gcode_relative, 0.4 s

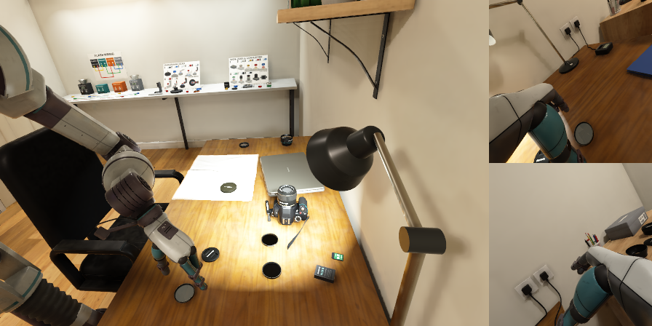R 460 -578 916, 88 32 -35, 39 -90 17, 119, tips 21 -14 152, 30 130 154, 6 130 155. L 422 -1 797, 3 -1 -100, -84 55 -3, 69, tips 21 3 153, 22 -118 156, 9 -54 93. Base. Camera 571 -462 1348, 7 88 -47, 99 -13 -9

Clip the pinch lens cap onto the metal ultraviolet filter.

T2 G91 G1 X20.1 Y34.5 Z10.9 A0.3 B0.8 C-4.4 S47.4
T2 M100 (thumb) 0.1 -12.7 -2.2
T2 M100 (index) -0.8 12.6 0.5
